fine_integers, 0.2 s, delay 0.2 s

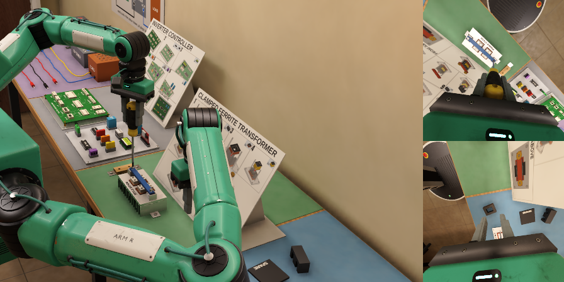R 435 -313 182, 0 1 -100, 99 -16 0, 30. L 501 59 223, -1 0 -100, -39 92 0, 31. Camera -213 -1099 922, 57 66 -49, 77 -63 6
43507,-31265,18206,-23843,-20318,-79,2979,50099,5932,22264,6285,-30673,-16,3136

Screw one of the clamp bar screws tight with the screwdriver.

43499,-31263,18161,-23846,-20324,-63,2979,50107,5862,22285,20081,-24085,-135,0
